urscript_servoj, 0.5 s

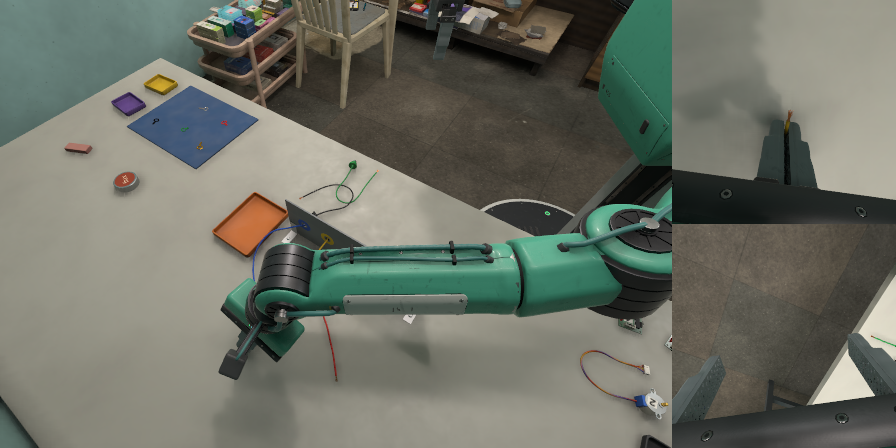R joints 107 31 -87 101 -74 99 -108, 548 -97 225, 0 0 -100, 0 100 0, 110. L joints 89 31 -101 33 91 -57 -119, 885 476 27, 43 11 -90, 77 -57 30, 2. Torso joints 512. Camera 728 624 589, 3 -56 -82, -100 -3 -1
servoj([1.8593, 0.5363, -1.5101, 1.7567, -1.2885, 1.7259, -1.8920]) # right
rq_move(0) # right
servoj([1.5491, 0.5413, -1.7591, 0.5696, 1.5818, -1.0022, -2.0837]) # left
rq_move(250) # left
set_torso([0.512])

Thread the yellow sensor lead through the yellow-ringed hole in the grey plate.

servoj([1.5538, 0.5527, -1.7642, 0.6016, 1.5702, -1.0017, -2.0587]) # left
rq_move(254) # left
